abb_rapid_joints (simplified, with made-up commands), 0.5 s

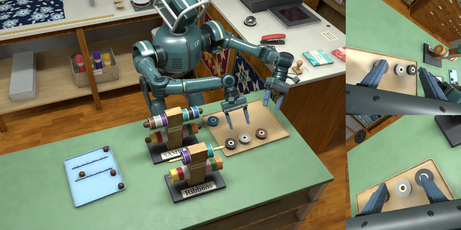R joints 101 11 -91 80 -116 80 93, 606 8 131, 63 1 -78, -27 -94 -22, 69. L joints 78 40 -49 82 -95 73 32, 622 165 189, 49 -57 -66, -24 -82 52, 69. Torso joints 240. Base. Camera 1320 -709 1219, -61 32 -73, 47 88 -1
T_ROB_R: MoveAbsJ [100.8,10.8,-90.6,80.3,-116.3,79.7,92.6], v10, fine, tool0;
T_ROB_R: g_MoveTo 69.4;
T_ROB_L: MoveAbsJ [78.0,39.8,-49.1,82.5,-94.7,73.4,31.8], v10, fine, tool0;
T_ROB_L: g_MoveTo 68.8;
Set_torso [240.3];
Set_base [0.0,0.0,0.0];

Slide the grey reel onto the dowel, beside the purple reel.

T_ROB_R: MoveAbsJ [96.7,-1.0,-98.0,70.8,-121.1,79.6,87.1], v200, fine, tool0;
T_ROB_L: MoveAbsJ [78.3,39.6,-49.4,82.4,-95.1,73.6,32.0], v10, fine, tool0;
Set_base [0.0,-0.1,0.0];
